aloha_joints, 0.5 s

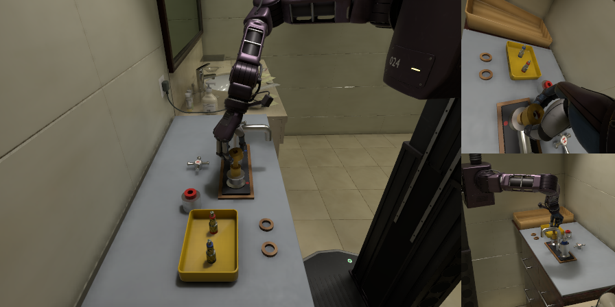R joints 92 40 -123 108 -117 38 -133, 457 -94 952, -21 -8 -97, 78 58 -22, 33, tips 13 15 105, 20 61 105, 5 61 105, -8 35 47, -18 35 43. Torso joints 782. Base. Camera 504 477 1321, -5 -84 -54, -100 8 -3
[1.603, 0.699, -2.154, 1.881, -2.042, 0.667, -2.325, 0.42, 0.013, 0.015, 0.105, 0.020, 0.061, 0.105, 0.005, 0.061, 0.105, -0.008, 0.035, 0.047, -0.018, 0.035, 0.043, 0.782, 0.000, 0.000, 0.000]

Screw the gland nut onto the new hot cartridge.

[1.560, 0.689, -2.153, 1.842, -2.062, 0.632, -2.328, 0.23, 0.014, 0.027, 0.103, 0.019, 0.054, 0.104, 0.005, 0.055, 0.104, -0.008, 0.035, 0.047, -0.018, 0.034, 0.043, 0.782, 0.000, 0.000, 0.000]
